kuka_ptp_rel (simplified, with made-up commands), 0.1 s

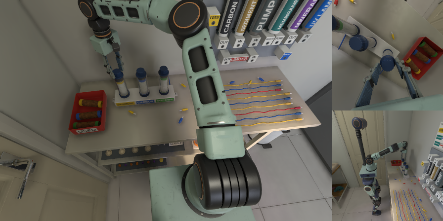R joints 3 65 68 66 -58 83 6, 582 290 229, 0 0 -100, -76 65 0, 50. Torso joints 441. Base. Head -8 57. Camera -11 126 744, 54 -7 -84, -13 -99 0

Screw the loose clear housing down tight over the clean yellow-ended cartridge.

PTP_REL {A1 0.32, A2 0.68, A3 1.45, A4 -0.12, A5 -1.22, A6 0.83, A7 -11.48}
SET_torso({t1 -1.2})
